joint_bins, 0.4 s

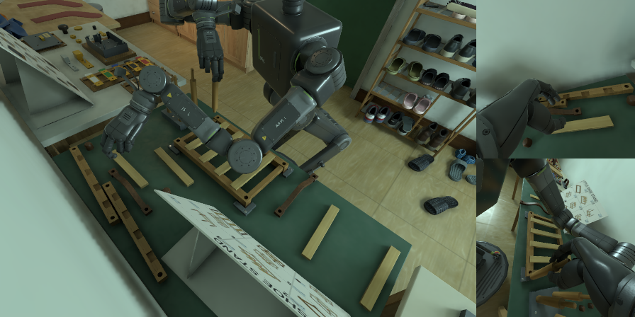R joints 92 32 -60 133 92 -78 18, 300 -4 205, 0 0 -100, 13 99 0, 16, tips 15 31 124, 24 62 125, 7 62 125, -10 41 60, -22 40 54. L joints 64 15 -43 93 4 -102 75, 642 134 113, 27 -8 -96, -77 -62 -17, 35, tips 16 -22 125, 24 -72 126, 7 -71 125, -10 -40 66, -22 -39 59. Torso joints 190. Base. Camera 554 691 635, -31 -58 -75, -91 40 7

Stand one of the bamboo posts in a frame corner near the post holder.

128 121 123 128 121 129 134 3 128 128 128 128 128 128 128 128 128 128 128 128 128 128 128 128 128 128 128 128 128 128 93 128 128 128 128 128 128 128 128 128 128 128 128 128 128 128 128 128 128 128
